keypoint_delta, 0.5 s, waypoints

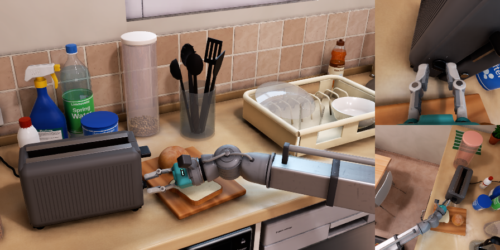R -91 607 863, -96 25 -8, -23 -64 74, 23. Camera 667, 0 46 89, 100 0 0

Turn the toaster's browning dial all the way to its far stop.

R493500499500509533501496466
